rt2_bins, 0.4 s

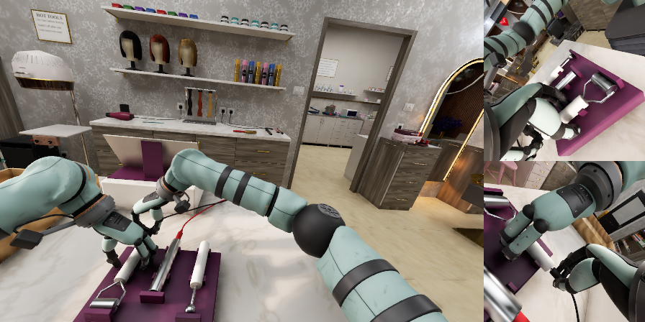R 633 21 938, 3 -1 -100, 28 96 0, 8, tips 11 27 105, 19 48 105, 5 47 105. L 554 50 932, 0 0 -100, 28 96 0, 39, tips 13 -13 104, 21 -65 105, 5 -66 105. Base. Camera 233 -34 1283, 86 -37 -36, -36 -93 10

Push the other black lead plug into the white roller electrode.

0 126 129 128 128 128 128 255 129 127 128 128 128 128 128 128 128 128 128 128 128 128 128 131 128 128 128 128 128 128 128 129 128 128 128 128
